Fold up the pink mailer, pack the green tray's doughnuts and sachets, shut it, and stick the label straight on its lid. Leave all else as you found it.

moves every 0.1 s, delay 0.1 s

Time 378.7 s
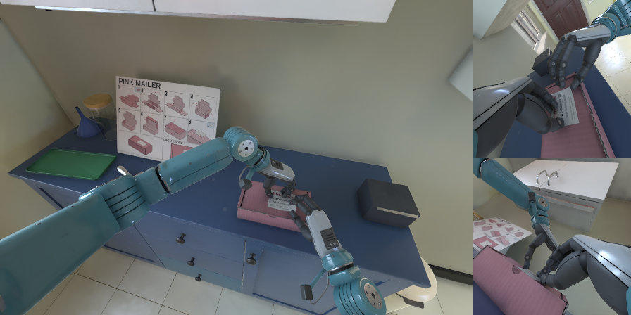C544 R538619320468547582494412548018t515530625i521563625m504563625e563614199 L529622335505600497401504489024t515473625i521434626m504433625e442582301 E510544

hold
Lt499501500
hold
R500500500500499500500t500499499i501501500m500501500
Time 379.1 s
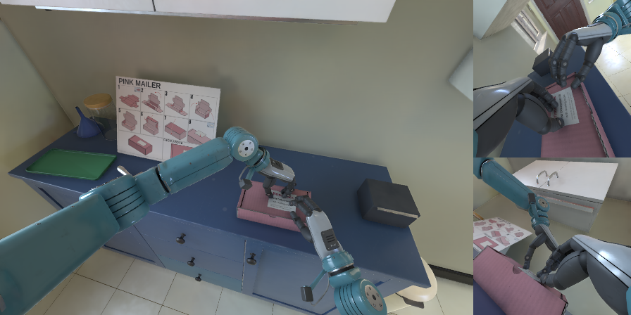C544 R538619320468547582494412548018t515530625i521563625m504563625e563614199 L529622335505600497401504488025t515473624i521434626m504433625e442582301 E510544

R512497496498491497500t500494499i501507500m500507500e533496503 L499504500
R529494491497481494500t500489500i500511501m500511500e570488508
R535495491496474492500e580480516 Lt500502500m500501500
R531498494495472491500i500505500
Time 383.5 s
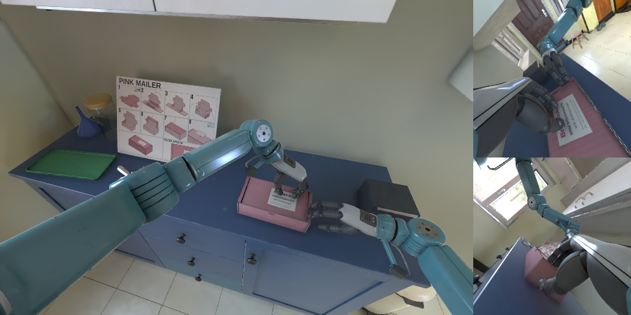C544 R556628317434568531438427528040t515519625i521574625m504575625e601601230 L538622335503600495402504518027t512476625i521434626m504433626e457576302 E510544

L497504483
Ri500497500m501489498 L495504481t503496500
Ri500498500 L495504481t505496500m500501500
Rm501490498 L496504483t506495500
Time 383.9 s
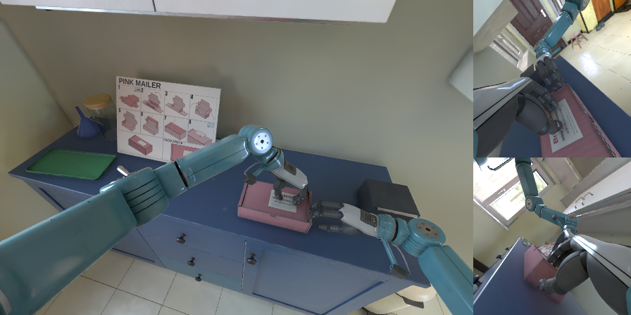C544 R556628317434568531438427528039t515519625i521573625m504574625e601601229 L536622329504600496402504518026t510475625i521434626m504433626e451579302 E510544

Ri500499500 L497504488t507495499
L498501495t506497499
Ri501499500 L499496499t504499499
Rm500490498 L497488503500498500500t500502500m500499500
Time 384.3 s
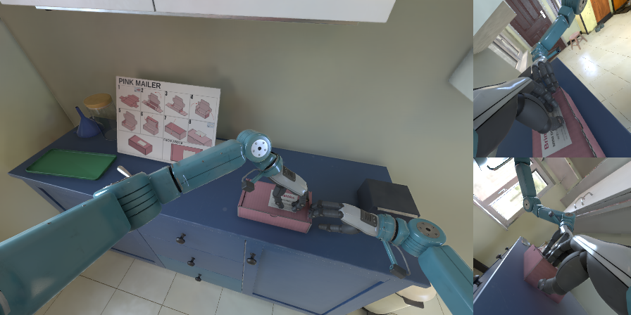C544 R556628317434568531438427528040t515519625i521573625m505574625e601601229 L535622325504600495402504518021t517469624i521434626m504434625e448580301 E510544

L494481508500495500500t498503501
Ri500500501 L486479513500491500500
L476480518500488500500
L467483520500487500500
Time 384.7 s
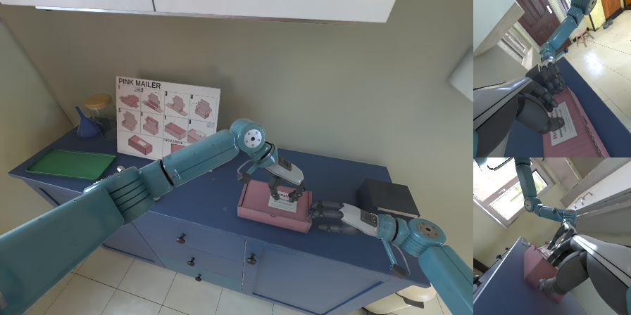C544 R556628317434568531438427528040t515519625i521574626m504575625e601601229 L527613331504600496400504504024t516472625i521434626m504433625e442578303 E510544

L463487519499489500500
L469492514499492500500
Ri499500499 L484497507
L496499502
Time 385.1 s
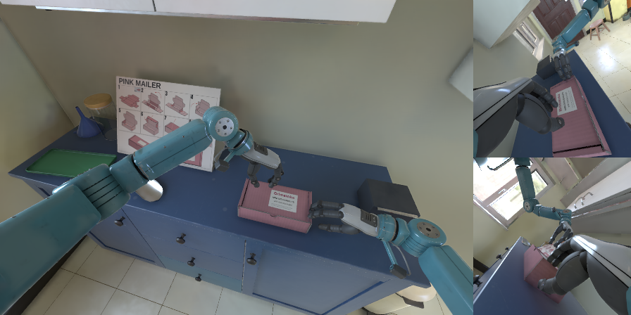C544 R556628317434568531438427528040t515519625i521574626m504574625e601601229 L517609336505600496400505494024t516472625i521434626m504433625e431577303 E510544

Rm500490498
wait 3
Ri501500500 L501501501
L501501502
hold
hold
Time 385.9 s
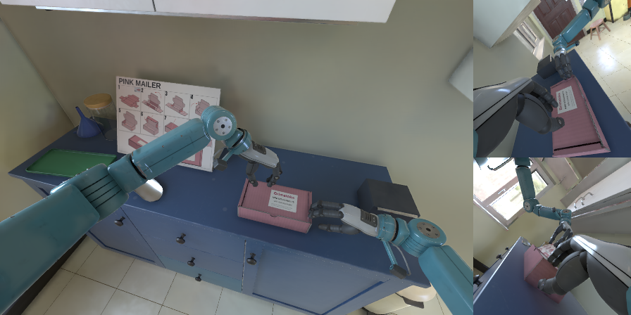C544 R556628317434568531438427528040t515519625i521574625m504575625e601601229 L517609336505600496400504494024t516472625i521434626m504433625e432577303 E510544

Ri500500501
Rt500498500i500502501m499492499 L498500499t500502500i500499500m500499500
R499503500t500492500i500509501m499498500 L486496493t500507500i500493500m500493500
R499499499t500488500i500515500m499505500 L471492486t500513500i500488500m500488500
R500492499m500507500 L462490481500498500500t500514500i500487500m500487500e458498491
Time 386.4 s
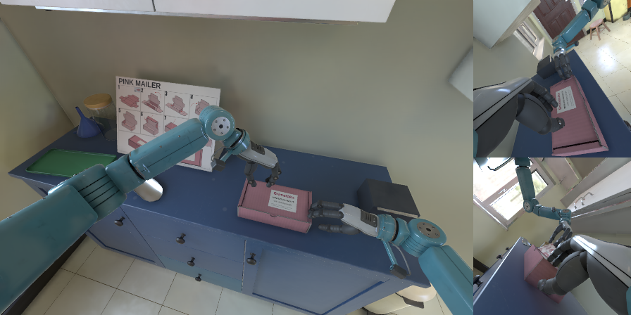C544 R556628316434569530437427528048t515515625i522580626m503575625e601601229 L513608334505600496400505494032t515477625i521430626m504429625e425578302 E510544

R501484496i500505499m500509500e511493494 L461490479500497501500
R506475486i500499500m501508500e518489484 L464492475501492501500
R509468475i500498500 L466494472501486502500
R508468466 L467495470501483502500
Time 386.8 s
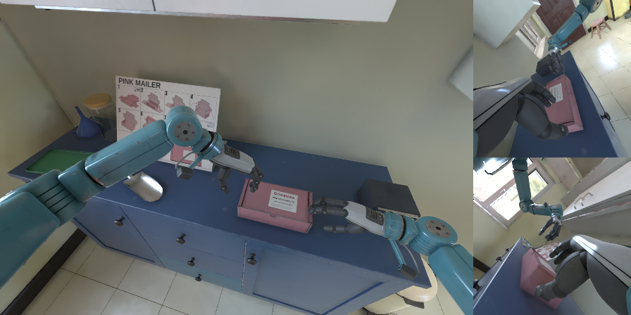C544 R558618310435570530437428529064t515507625i521587626m504585625e608597222 L495604323504600499402503482055t515488625i521419626m504418625e406577295 E510544

R506473460 L469495471501484502500
R504477457m500501500 L480497480501490502500
R503479458
R502487473e509484474
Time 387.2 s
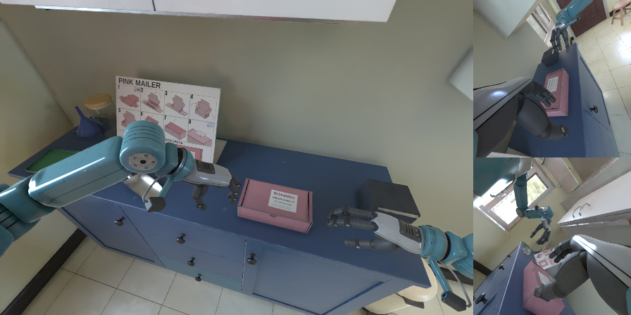C544 R560608295435570530437428529065t515507625i521587626m504587625e615589204 L486602315502600501406502467055t515488625i521419626m504418625e396575289 E510544

hold
R500500499
hold
R500500500
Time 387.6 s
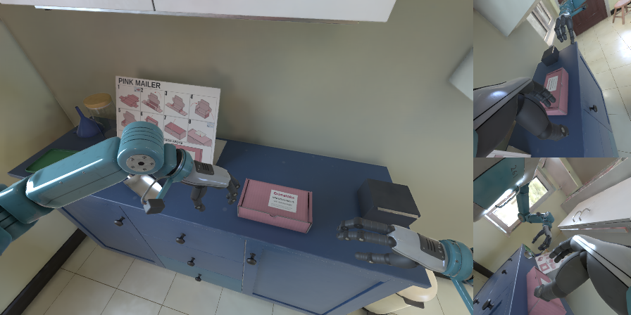C544 R560606290435569530437428529065t515507625i521587626m504587625e616587202 L487602315501600501406502467055t515488625i521419626m504418625e397575289 E510544

hold
hold
hold
hold
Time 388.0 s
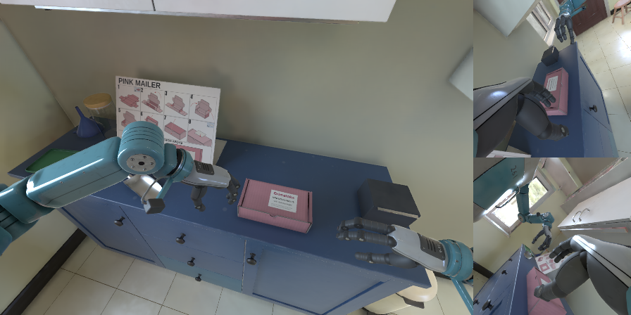C544 R560606290434569530437428529065t515507625i521587626m504587625e616587202 L487602315501600501406501467055t515488625i521419626m504418625e397575289 E510544

hold
hold
hold
hold
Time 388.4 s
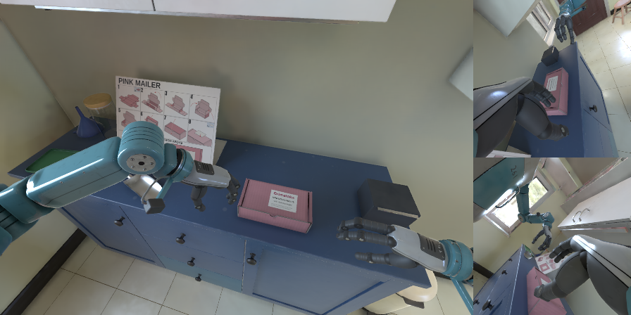C544 R560606290434569530437428529065t515507625i521587626m504587625e616587202 L487602315501600501406502467055t515488625i521419626m504418625e397575289 E510544

done
